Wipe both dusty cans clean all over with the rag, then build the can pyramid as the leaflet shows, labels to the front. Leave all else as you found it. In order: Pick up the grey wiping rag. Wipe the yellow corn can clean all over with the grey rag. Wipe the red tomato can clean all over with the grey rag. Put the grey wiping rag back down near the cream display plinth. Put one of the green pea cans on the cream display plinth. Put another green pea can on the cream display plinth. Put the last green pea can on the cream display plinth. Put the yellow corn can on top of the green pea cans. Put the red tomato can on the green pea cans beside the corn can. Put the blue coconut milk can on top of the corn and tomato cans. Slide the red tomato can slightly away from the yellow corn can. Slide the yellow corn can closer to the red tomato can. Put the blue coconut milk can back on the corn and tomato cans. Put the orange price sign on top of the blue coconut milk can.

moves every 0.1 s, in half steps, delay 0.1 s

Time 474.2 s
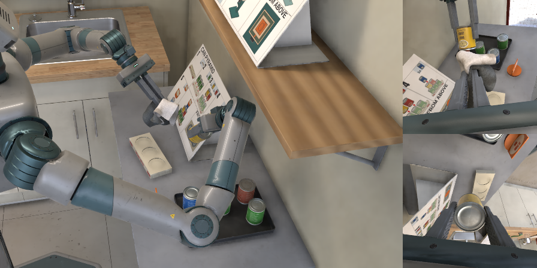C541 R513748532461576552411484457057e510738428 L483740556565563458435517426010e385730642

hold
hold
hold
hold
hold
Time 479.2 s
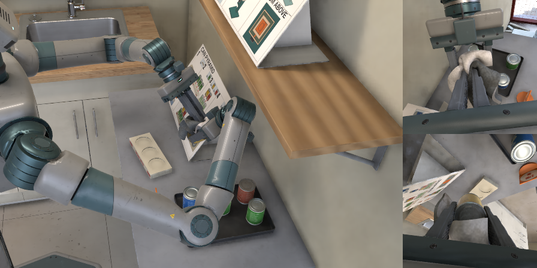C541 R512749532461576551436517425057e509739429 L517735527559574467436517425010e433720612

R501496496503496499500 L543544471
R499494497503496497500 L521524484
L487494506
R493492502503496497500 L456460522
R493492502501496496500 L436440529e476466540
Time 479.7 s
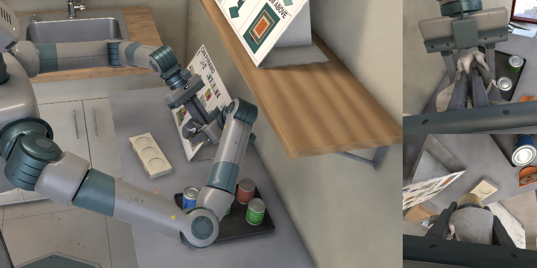C541 R513749532461576552438520424057e509739429 L520737524558574467436517425010e435722610

R496494499501496496500 L439456531496502494500
R499496497501496496500 L453488529490504488500
R498498499503496497500 L461532535484506481500
R497498501503494497500 L463558542482506478500
L469554538485504484500
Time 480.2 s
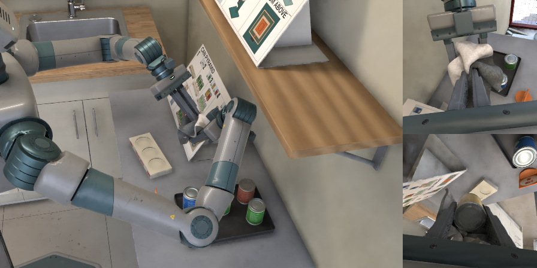C541 R513749531461576551441522422057e509739429 L511736531563567461436517425010e424727620

L478536524
hold
hold
hold
hold
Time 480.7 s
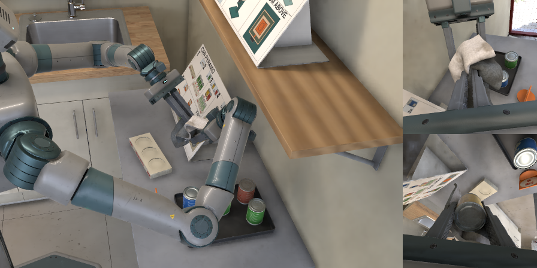C541 R513749531461576551442523422057e509739429 L508740534566563458436517425010e417734623

L498502499
hold
hold
hold
hold
hold
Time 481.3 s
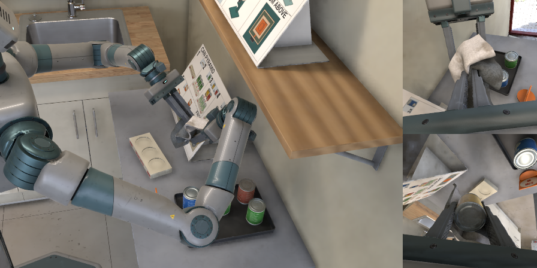C541 R513749531461576551442523422057e509739429 L508741534566563458436517425010e416734623

hold
hold
R495496502504492495500 L477542528492502488500
R495496502508486490500 L461570547485504482500
R495496502511480487500 L478538526493502491500
R494494504512478485500 L511468481506498507500
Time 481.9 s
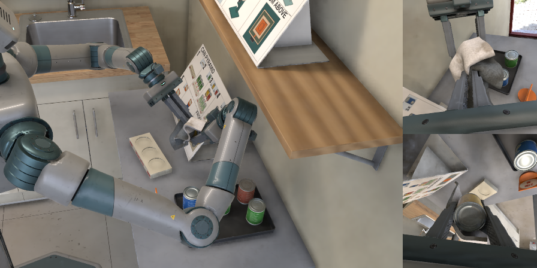C541 R513749531461577551446526420057e509739429 L505747538568558455436517425010e405742627

R496494500514476486500 L546402434519496522500e649378438
R500496496514476486500 L559386417526494529500
R500498496514476486500 L529444455514498514500
R496496499514478486500 L486522510496502494500
R492496504512478485500 L446590563479506475500
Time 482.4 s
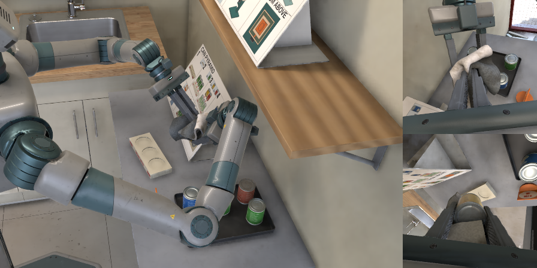C541 R514749531460576551462537415057e509740430 L512735529562568462436517425010e424726619

R490492509512478485500 L432610584474506471500
R493494506511478483500 L465552542489502485500
R498494499513476483500 L512474479506498507500
R502496494515472482500 L551406427521496523500
R503498493518468481500 L559388415526494529500
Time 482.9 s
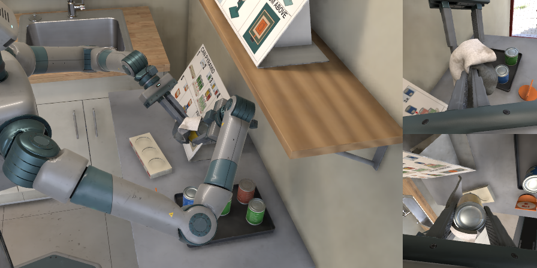C541 R512749532461577551479546414057e509739430 L506744538568559456436517425010e414736624

R500498496514474484500 L523454462511498511500
R493496502511480487500 L476538525492502488500e441546527
R492496505521462474500 L441600572478506473500
R490494509533436457500 L428614590473508469500
R494494504533436457500 L443588566481506478500
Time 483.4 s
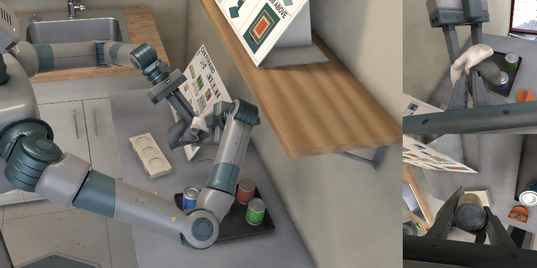C541 R513749531461576551503557418057e509740430 L507743536567560456436517425010e408740627

R499494497524454470500 L468554535
L488520508496502494500
hold
hold
R496498500
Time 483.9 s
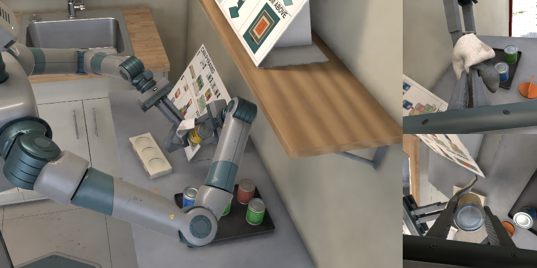C541 R513749531461576551532564430057e509740430 L502752542570552451436517425010e396747630

L496498500
hold
hold
hold
hold
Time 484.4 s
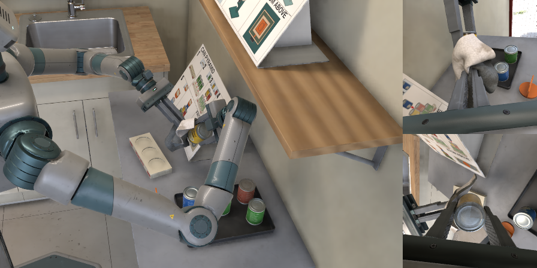C541 R513749532461576551532564430057e509740430 L502752542570551451436517425010e396747630

hold
hold
hold
hold
hold
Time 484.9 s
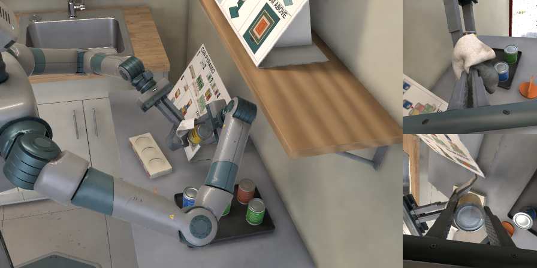C541 R513749532461576551532564430057e509740430 L502752542570551451436517425010e396747630

hold
hold
hold
hold
hold
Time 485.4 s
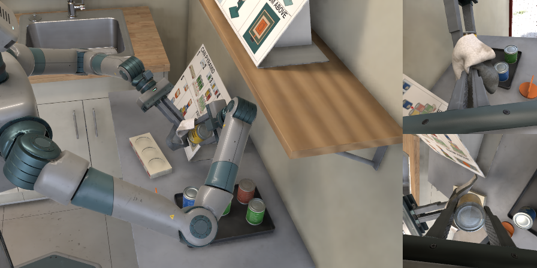C541 R513749532461576551532564430057e509740430 L502752542570551451436517425010e396747630

hold
hold
hold
hold
hold
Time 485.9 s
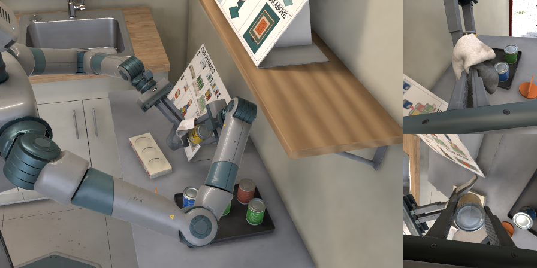C541 R513749532461576551532564430057e509740430 L502752542570551451436517425010e396747630

hold
hold
hold
hold
hold
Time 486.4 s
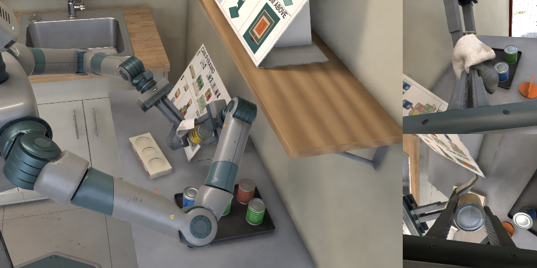C541 R513749532461576551532564430057e509740430 L502752542570551451436517425010e396747630

hold
R498496499519464477500e498508512 L506484489503498503500
R498496499537430452500 L511472481506498507500
R498498499553400432500 L507482488503500503500
R498498499558388425500 L495504502498500499500
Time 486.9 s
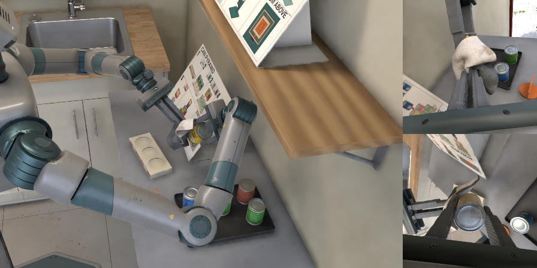C541 R513749532461576551554564446057e508742431 L503750541570553452436517425010e401745628

R498496499561384422500 L488514510
R497494501561384422500 L490508509497500497500
R497496501554394429500 L507478488505500504500
R498496499545412442500 L528446459512498513500
R499498497525452469500 L551404432521496523500
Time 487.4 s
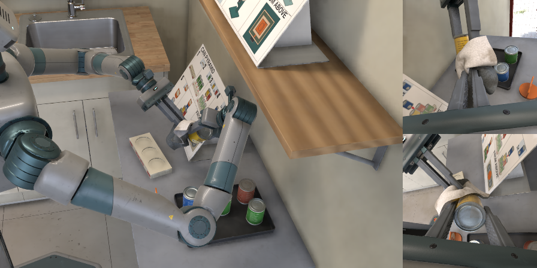C541 R513749532461576551592531525057e508742432 L503750541570553452436517425010e402744628

R499498497503494497500e499504508 L566370409529492532500
R496496499491520514500 L547402432521494523500
R496496500487526519500 L504478482505498504500
R495494502495510507500 L462562539487504484500e405578543
R493494508508488490500 L435610578474508471500e320638576
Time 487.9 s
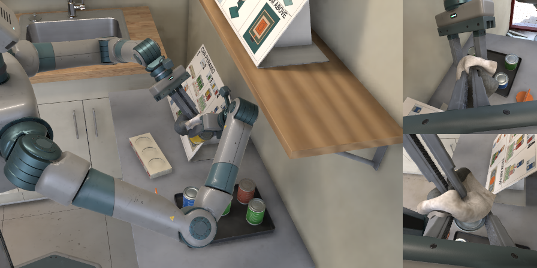C541 R514749530460576551591528530057e508743433 L511736530564567462436518425010e421730621

R492492510517468477500 L449582562482506480500
R496494505524456470500 L492508505498500499500
R499496497523456472500 L535430447515496516500
R503498493521464478500e505486491 L560386414526494529500
R500498494517470483500e507482488 L543420437520496520500
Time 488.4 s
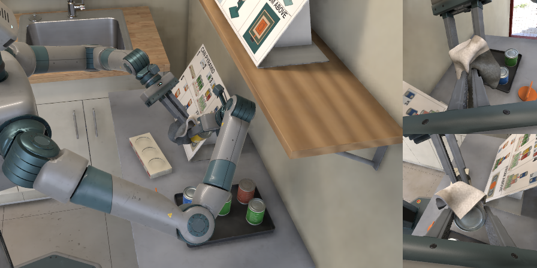C541 R513749532461577551586510551057e508743433 L507741535566561457436517425010e419732622

R496496499514476484500 L501492492504500501500
R491494501513476483500 L458568549485504482500
R491494507510478485500 L432612586473506471500
R491494507510476485500 L449580562480504480500
R495496502512478485500 L492506504499500497500
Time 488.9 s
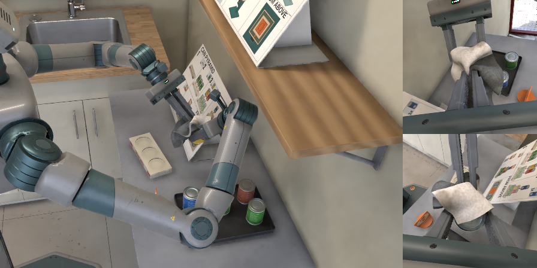C541 R513749532461576551576495565057e509741431 L506745537567559455436517425010e406742626

R500496496511482489500 L531438452514498514500e599422462
L548408428521496523500
L545414436523494525500
R496496500503496499500 L533428451521494525500
L532464465518496520500
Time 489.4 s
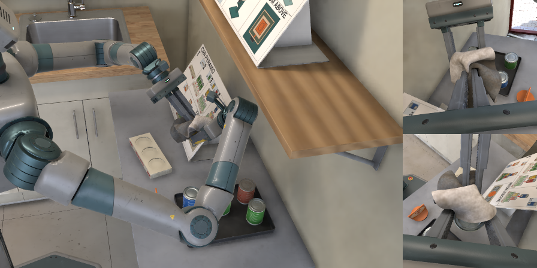C541 R514749531460576551569488571057e509741431 L511735530563568462436517425010e427724618

R492496504501496496500 L543508471
L555542472
R498498499503496497500 L559556469
L537538480
R496494500503496497500 L502504501
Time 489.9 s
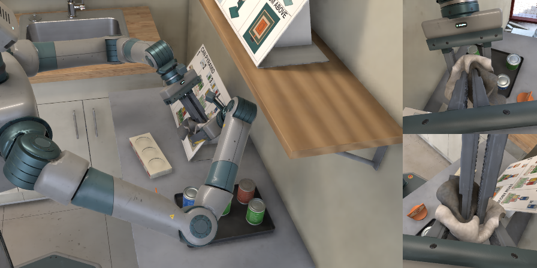C541 R513749532461576551567486573057e509741431 L521738524558575467435517426009e436721608

R495492502503496497500 L469476520
R493492502501496496500 L450458531
R496494500501496498500 L463470525
R499496497503496499500 L492496504
R501496498503496499500 L525526484
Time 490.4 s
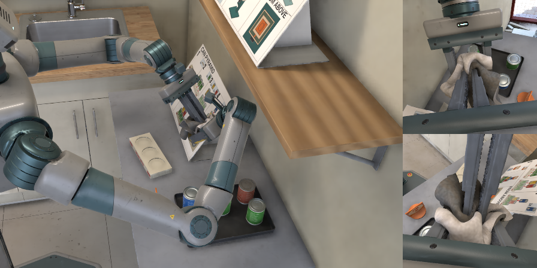C541 R513749532461576551564483575057e509741431 L516734527559574467436518425009e433720612

R501496498503496497500 L543544469
L531532480
R496494499503496497500 L498502499
R494492500503496497500 L463468518
R493492502501496496500 L438442528
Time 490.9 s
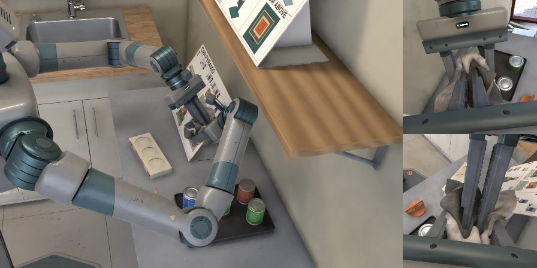C541 R513749532460576552562481576057e509741431 L521739524558575467435517426009e435721609

R496494500501496496500 L436448529496500494500
R498496499 L446476529489502489500
R498498499503496497500 L458520531485504484500
R498498499503494497500 L463554542482506480500
R497498501503494497500 L468556539485504482500
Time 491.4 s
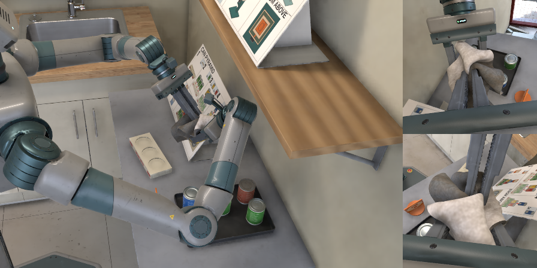C541 R513749531461576551560479577057e509741431 L512734529562569463436517425009e425726619

L476544530
R496494500501498498500 L487520512496502494500
hold
hold
hold
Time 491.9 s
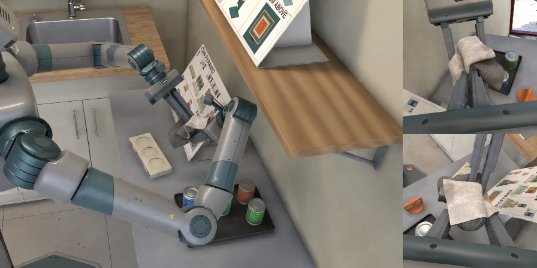C541 R513749532461576551558477578057e509741431 L508740534566563458436518425009e417734623

hold
hold
hold
hold
R496496500504494495500 L477542528489502489500
